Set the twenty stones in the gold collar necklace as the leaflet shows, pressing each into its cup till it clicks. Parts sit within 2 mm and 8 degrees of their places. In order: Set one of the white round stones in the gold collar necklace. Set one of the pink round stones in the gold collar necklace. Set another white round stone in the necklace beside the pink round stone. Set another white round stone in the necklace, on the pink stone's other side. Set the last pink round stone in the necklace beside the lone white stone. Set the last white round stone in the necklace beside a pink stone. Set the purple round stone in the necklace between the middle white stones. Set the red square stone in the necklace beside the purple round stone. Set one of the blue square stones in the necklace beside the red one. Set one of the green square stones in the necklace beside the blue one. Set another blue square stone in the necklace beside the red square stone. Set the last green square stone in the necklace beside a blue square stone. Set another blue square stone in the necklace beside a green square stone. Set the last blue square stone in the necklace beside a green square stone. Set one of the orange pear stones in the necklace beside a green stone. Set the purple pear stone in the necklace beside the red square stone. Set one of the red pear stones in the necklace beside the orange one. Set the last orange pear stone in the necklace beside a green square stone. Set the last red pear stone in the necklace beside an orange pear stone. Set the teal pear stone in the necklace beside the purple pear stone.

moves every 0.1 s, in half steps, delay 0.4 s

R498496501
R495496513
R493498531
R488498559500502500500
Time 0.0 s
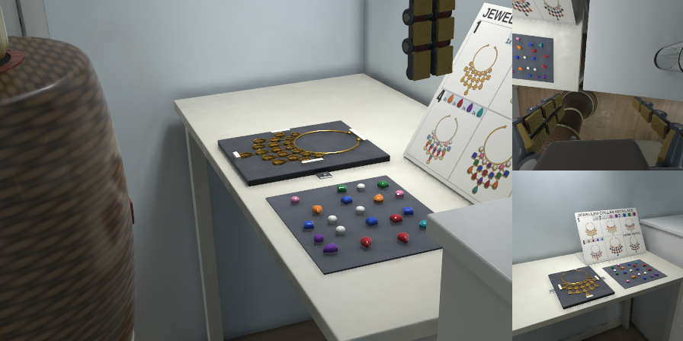C523 R548542387499600500544500410132e478395396

R482500586500504500500
R478502610500506498500
R477504626500506498500
R475508632
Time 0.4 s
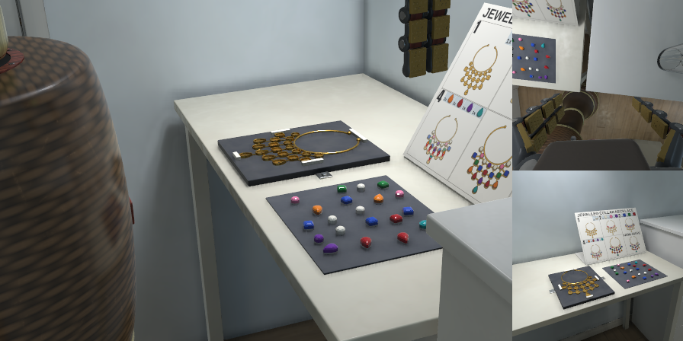C523 R548542392499600500543500410132e478394399

R475512632502504500500
R475516632504506501500
R477518632504506501500
R476520630502506500500
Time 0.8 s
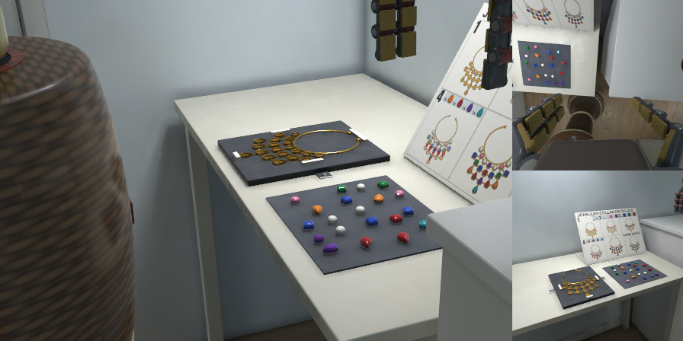C523 R543544417500600499540499408132e476394410

R476522630
R476526630504504499500
R478530630504506499500
R478534628504506501500
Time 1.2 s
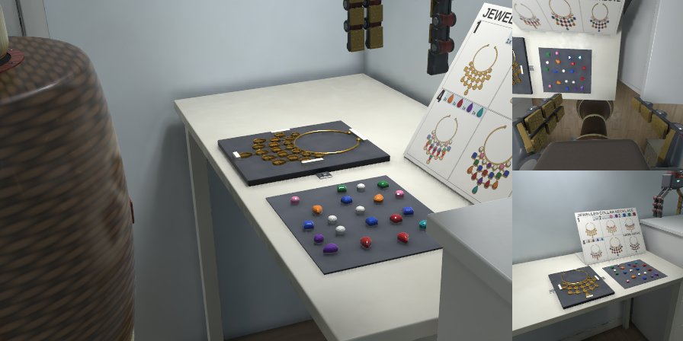C523 R539548444500600498536499407132e476396423

R479536626504506501500
R479534614
R483530599504504499500
R487522575
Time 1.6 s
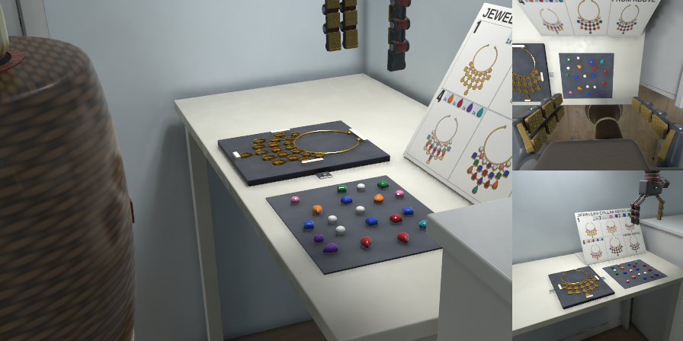C523 R535555471500600498532498405132e478402437

R491514549
R495506523
R499502506502502500500
hold
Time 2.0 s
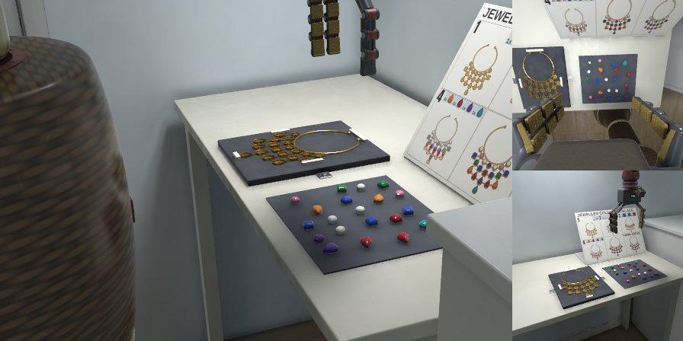C523 R531562492500600499529499404132e479409450

R500498498502500500500
hold
R499496498
hold
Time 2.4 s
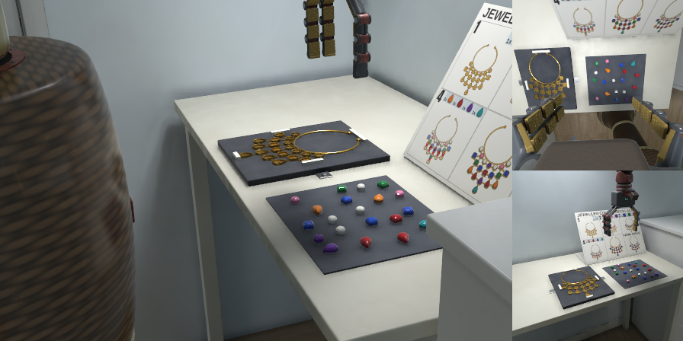C523 R530563495500600499528499404132e480411452

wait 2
R497494495
R497494493
hold
R499496496
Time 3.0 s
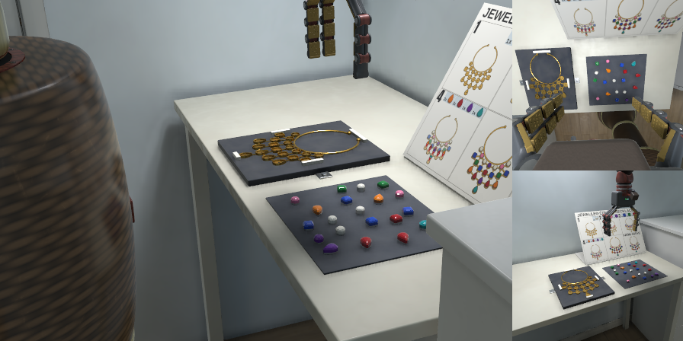C523 R530563495500600500529500404132e480411452

hold
R500498498500500500460
R499510494500500500460
R503524486500502500460
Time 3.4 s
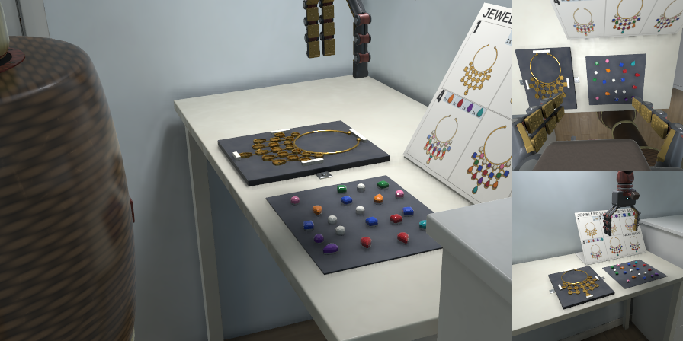C523 R530562495500600500529500404132e480410452

R505546477500504500500
R509566469500504500500
R511582463500506498460
R513592460500506498460
R512596458500506498460
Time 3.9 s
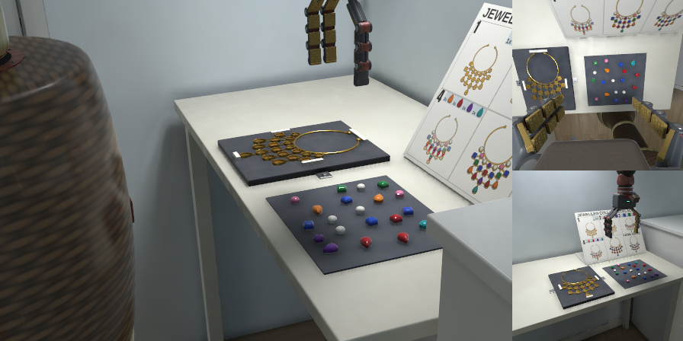C523 R531568493500600500527500404127e482413453

R512594458500506498460
R509584461500506498460
R510572467502504499460
R505550477500504498460
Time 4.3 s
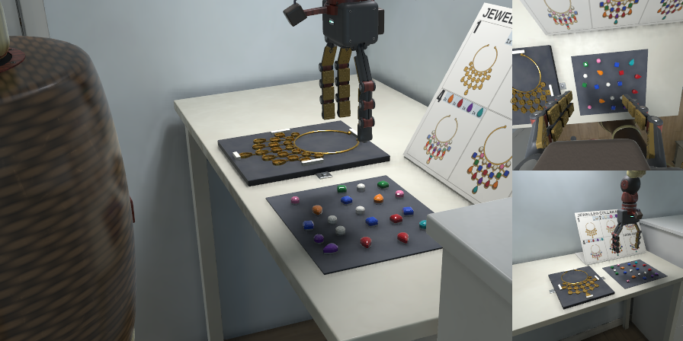C523 R534587485499600499523499403092e491426454

R504532484500502498460
R502512492500500498464
hold
hold
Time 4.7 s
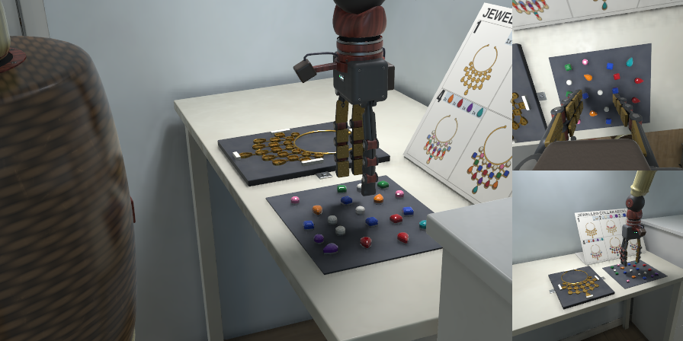C523 R535603479499600499520500402055e499437454

hold
hold
hold
hold
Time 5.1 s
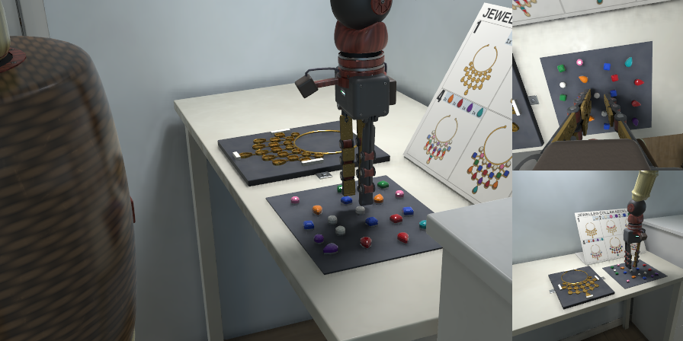C523 R536605478500600500520500402019e500439454

R498506500
R498516500
R499524498
R500520498
R499514498
R499506498
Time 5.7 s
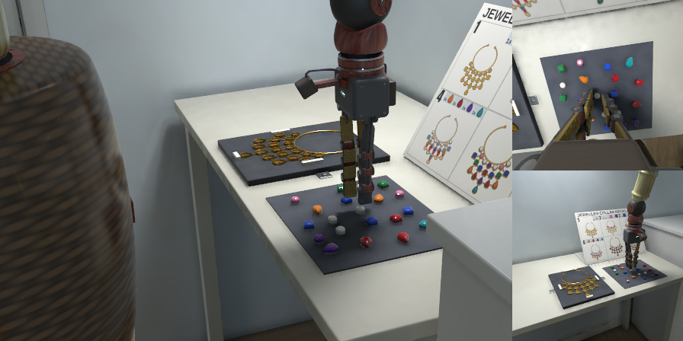C523 R536607478500600499520499402019e500440455

hold
R499498498
R500498498500500500481
hold
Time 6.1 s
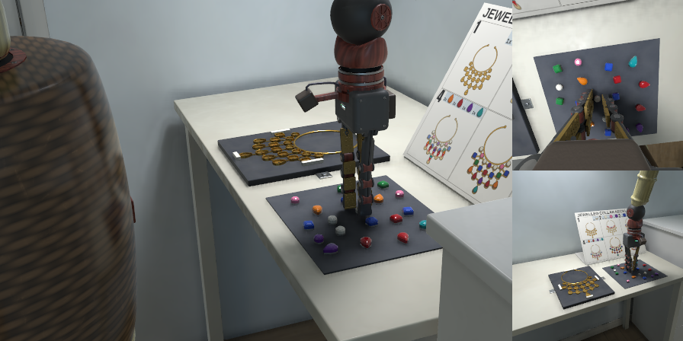C523 R536610478500600499520499402019e501443455

hold
R499496498
hold
hold
hold
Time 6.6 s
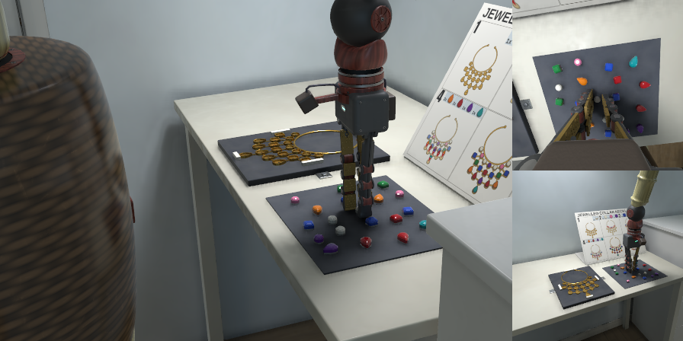C523 R536611478500600499520499402019e501444456

hold
hold
hold
hold
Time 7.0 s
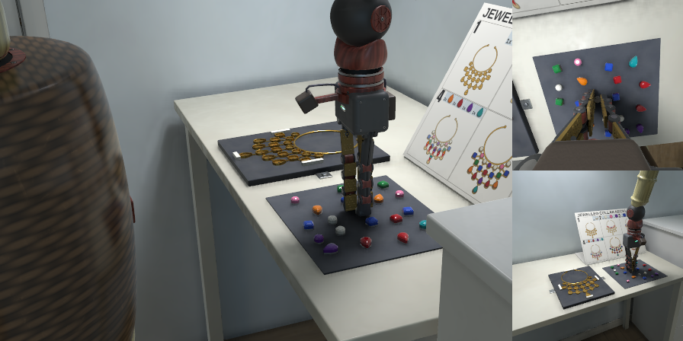C523 R536610478500600499520499402012e501444456

hold
R499480498
R498464501
R494452515
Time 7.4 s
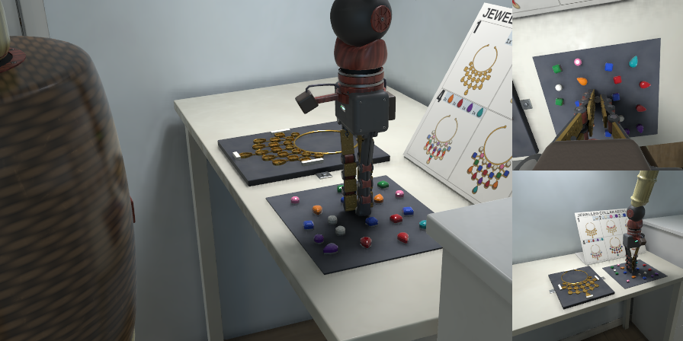C523 R536611478500600499520499402012e501444456

R486456532
R478464559500498500500
R471474580
R467484599502496500500
R464490609501496502500
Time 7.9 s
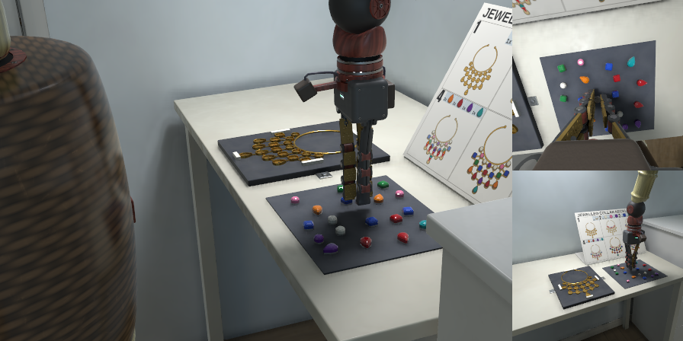C523 R535604480500600500520500402012e498438456

R461494612501496502500
R461494614502496500500
R459496614502494500500
R461496614
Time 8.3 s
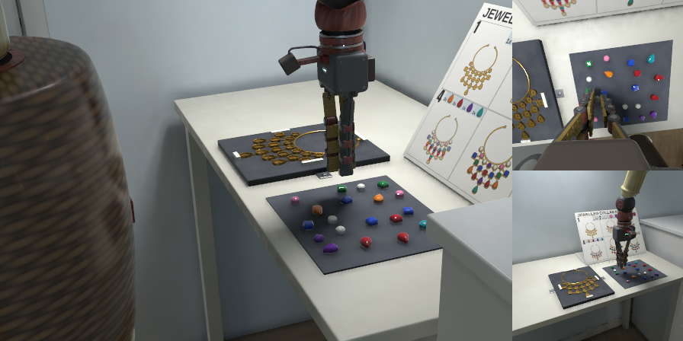C523 R529600498500600499522499402012e491438467

R462496612502496500500
R462496610502496500500
R465498599502496500500
R471498581504496501500
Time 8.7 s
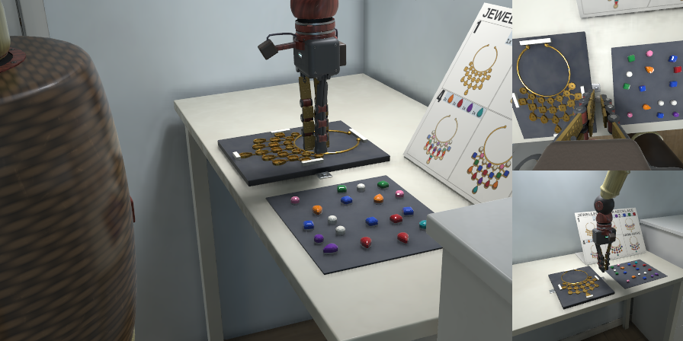C523 R521600522500600499525499403012e483443479

R481498557
R488496534
R493496513
hold
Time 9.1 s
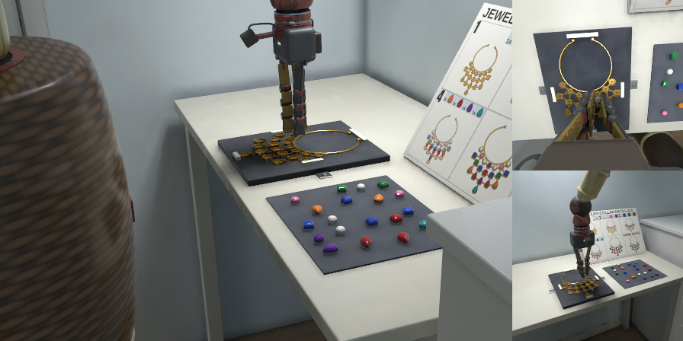C523 R514600544500600498528498404012e477449488

R499496498
hold
hold
hold
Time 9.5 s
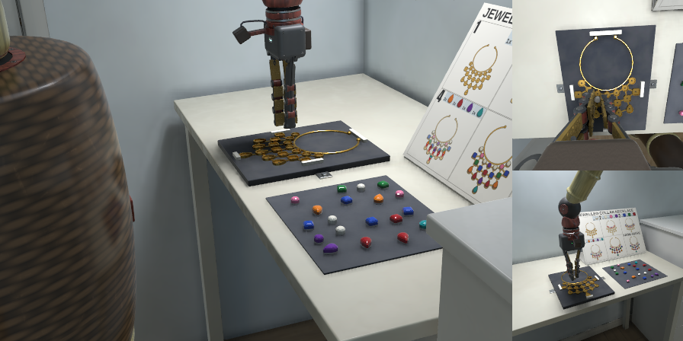C523 R512600551500600500528500404012e475451490

R499512496
R499528496
R499534494
R500522498
R499512498
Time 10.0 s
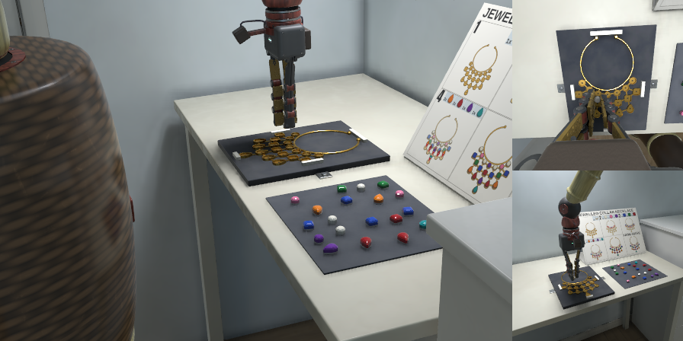C523 R512600551500600500528500404012e476452490

R497504497
R499502498
R499502498
hold
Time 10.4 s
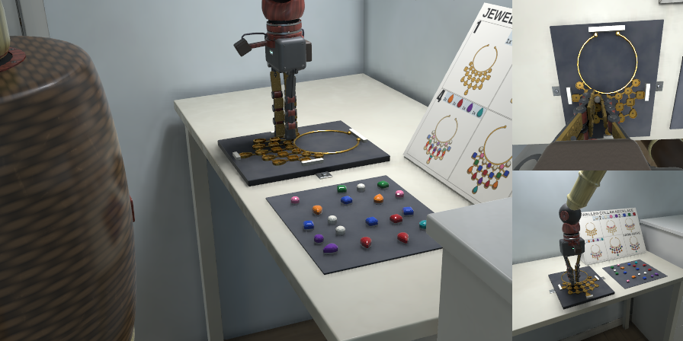C523 R512607551499600500528500404012e476456492

hold
hold
R499508498
R499516498
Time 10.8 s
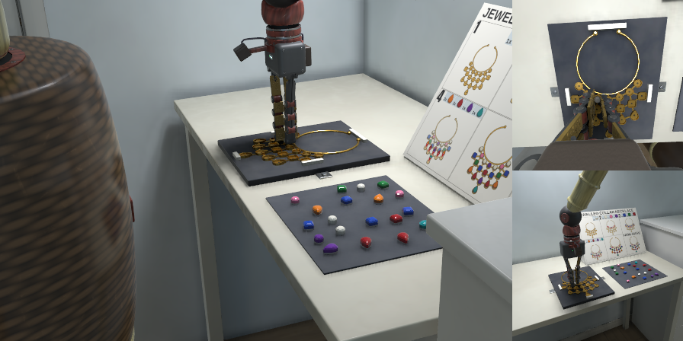C523 R512608551500600500528500404012e476457492

R499518496
hold
hold
R499508498
R499500498500500498510
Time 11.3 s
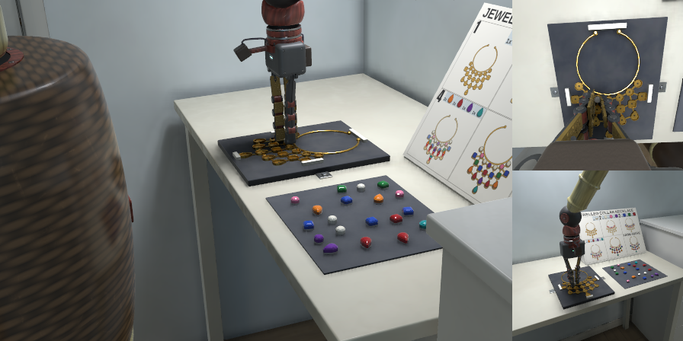C523 R512608551500600500528500404012e477458492

R499498498500500498507
hold
hold
R499494496
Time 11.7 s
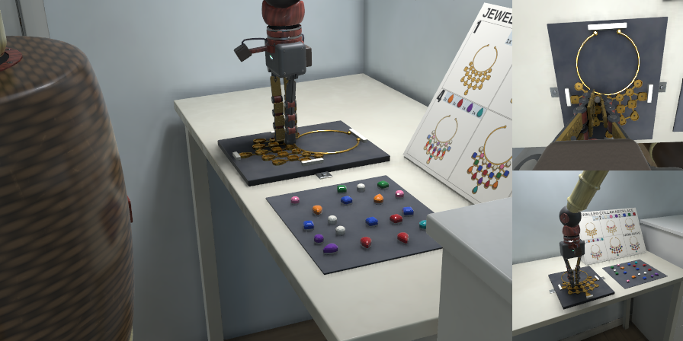C523 R512608551500600500528500404012e476458492

R499482496
R499470494
R498462481
R498466463
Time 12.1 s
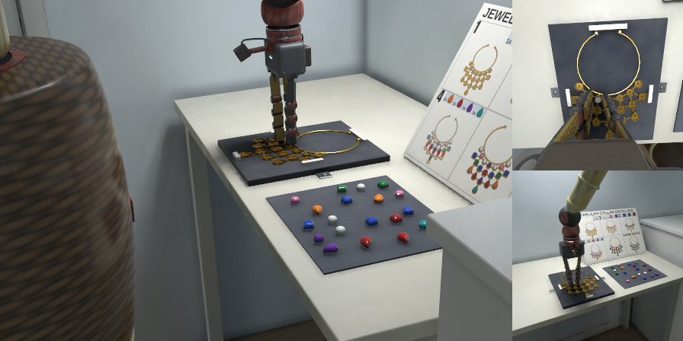C523 R512608551500600500528500404018e476457492

R499474436500502500500
R499482416500504502500
R500488395500506502500
R500492387
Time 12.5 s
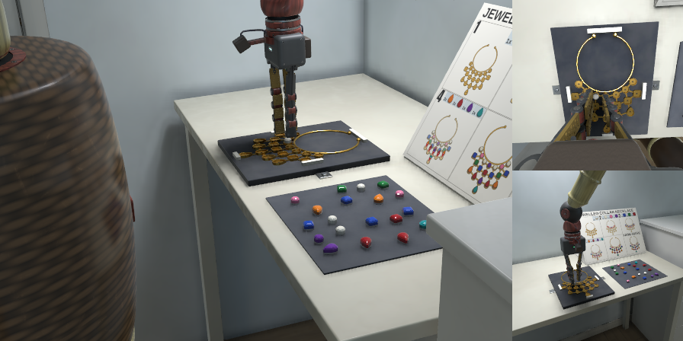C523 R512603548500600500528500404019e476451489

R497496382498504500500
R496500384498506500500
R498504385498506500500
R500508385498506500500
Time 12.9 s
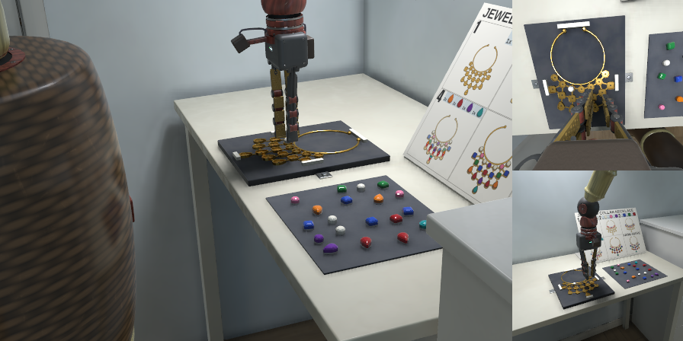C523 R512600528500600501525501403019e478441481

R498512395
R498512413498504500500
R498512438
R499510461
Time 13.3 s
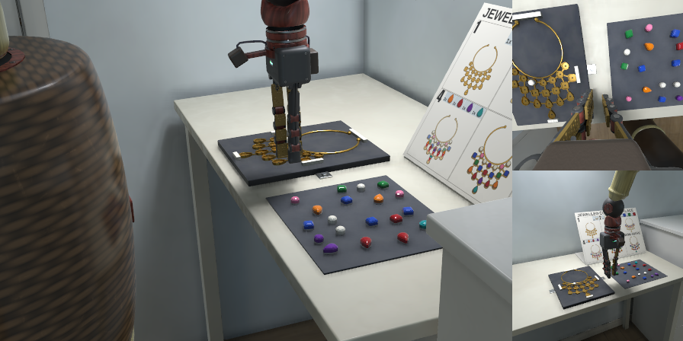C523 R512601505500600500522500402019e482436471

R500504482
hold
hold
R497506493
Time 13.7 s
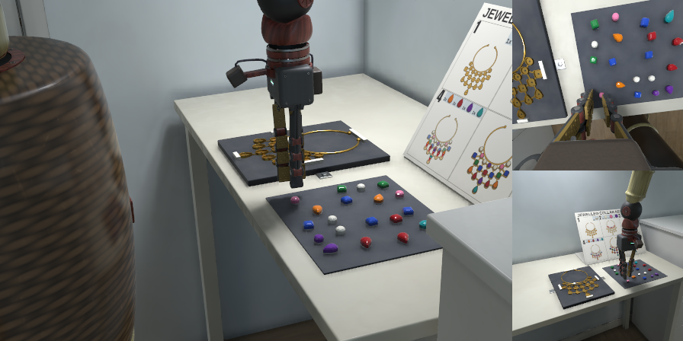C523 R511604491500600500520500402019e486436466

R500516492
R500524492
R500522498
R499514498
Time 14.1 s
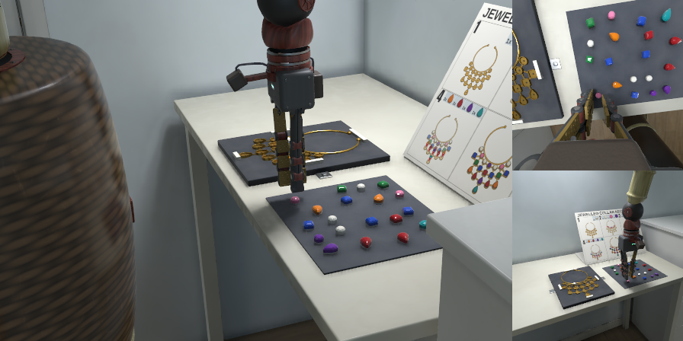C523 R511605490500600500520499402019e486436466

R499506498
hold
R499498498
R499496498502500500481
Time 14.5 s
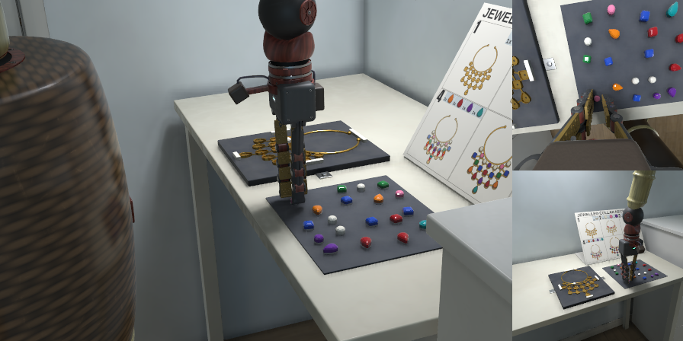C523 R512610490500600499520499402019e488440467

hold
R500496498500500500500
hold
hold
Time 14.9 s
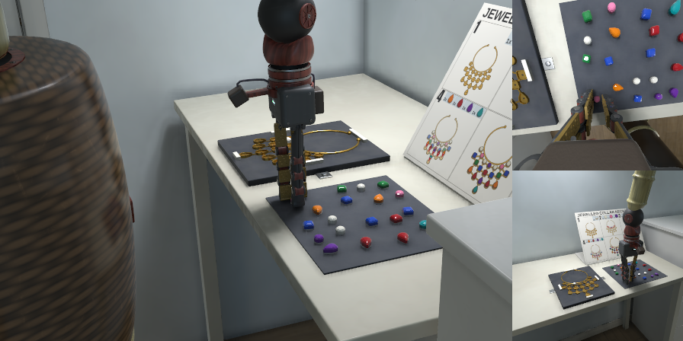C523 R511610490500600500520500402019e488441467

R499498498
hold
hold
hold
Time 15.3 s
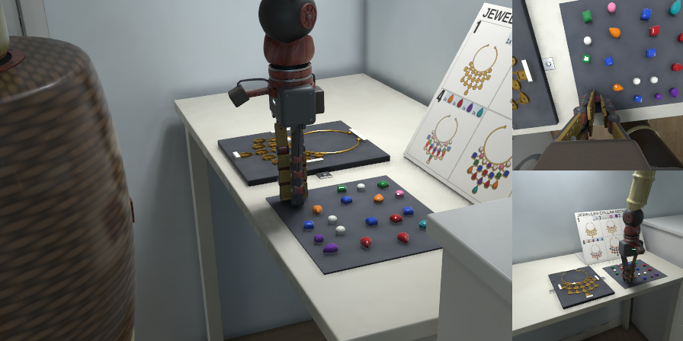C523 R512610490500600500520500402012e488441467

hold
R499480498
R498464500
R501454513
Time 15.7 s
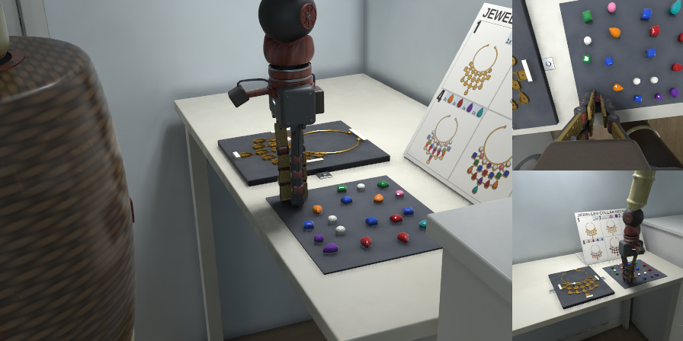C523 R512610490500600500520500402011e488441467

R503458530
R510466554500496500500
R515474575
R516484592500494500500
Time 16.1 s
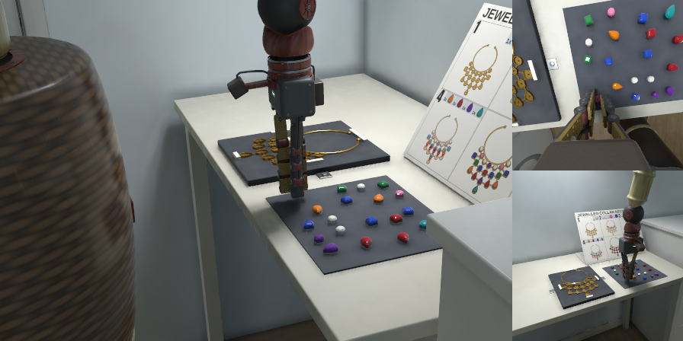C523 R512605491500600500520500402011e486436466

R516490600500494500500
R517494603502494500500
R518494601502494500500
R516496590502494500500
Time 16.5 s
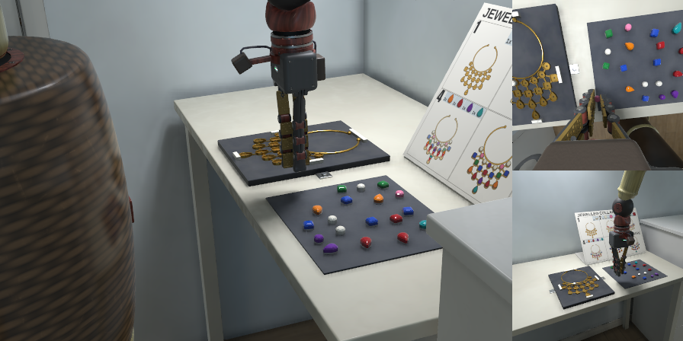C523 R514600505500600499522499403011e483436471

R511496576502494500500
R508496553
R505496532
R503496513
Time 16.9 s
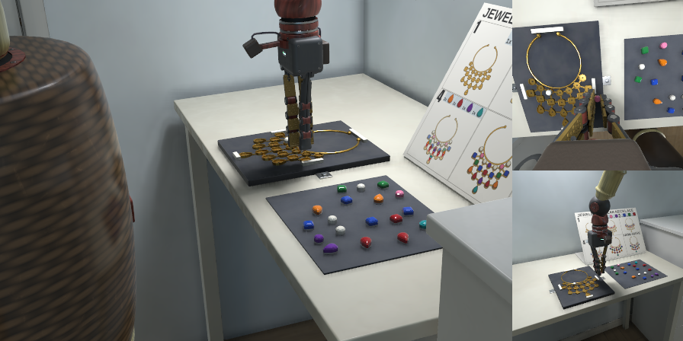C523 R518600526500600498527499404011e481443480

R500496502502500499500
hold
hold
R500514498
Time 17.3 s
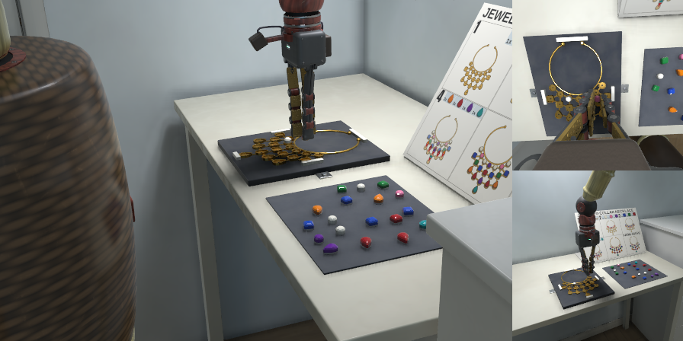C523 R519600535500600499528499404011e481446483

R500530498500498500500
R500532498
R500520500
R499510498
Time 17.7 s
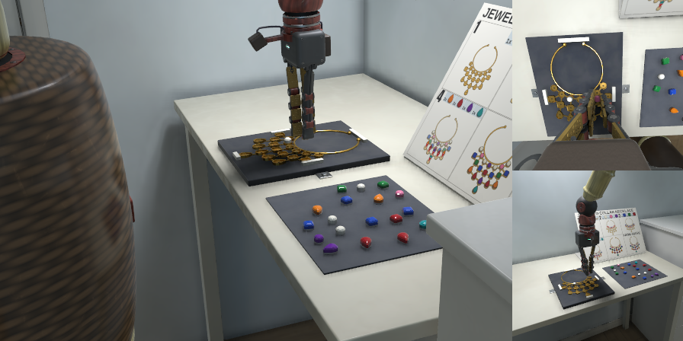C523 R519602535500600500528500404011e481447483

R497506495
R499502498
R499504498
hold
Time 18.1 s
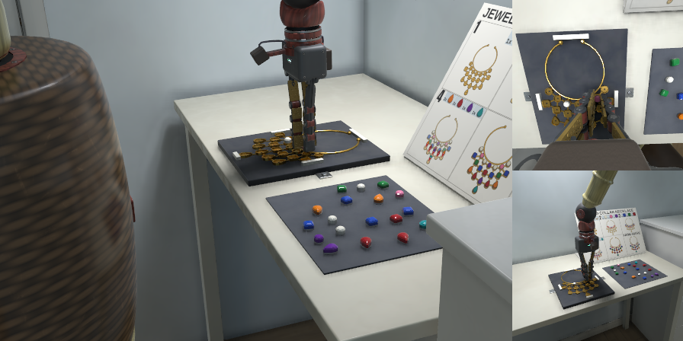C523 R519607535500600500529500404011e482452484

hold
R499510498
R499516498
R499518498
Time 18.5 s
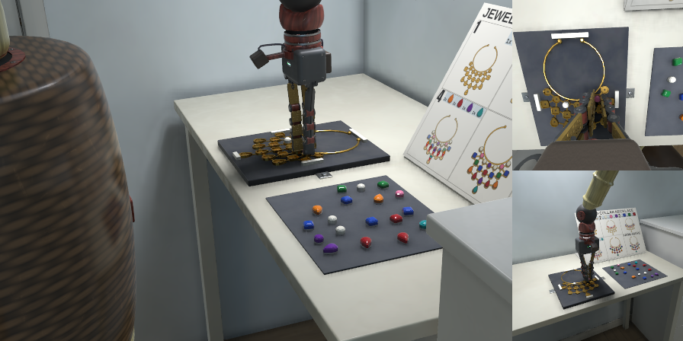C523 R519608535500600500529500404011e482452485

hold
hold
R499508496
R499500496500500500510
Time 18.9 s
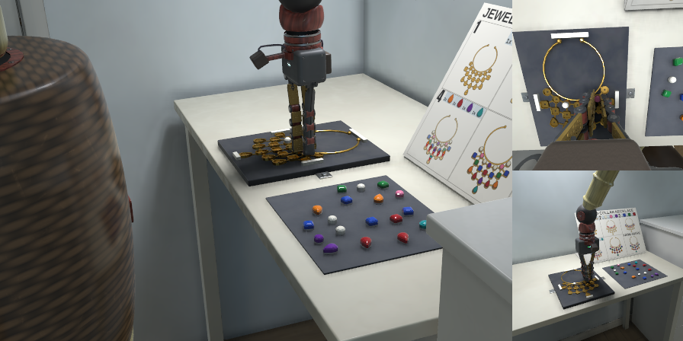C523 R519608535500600500529500404011e483453485

R499498496500500500508
hold
hold
hold
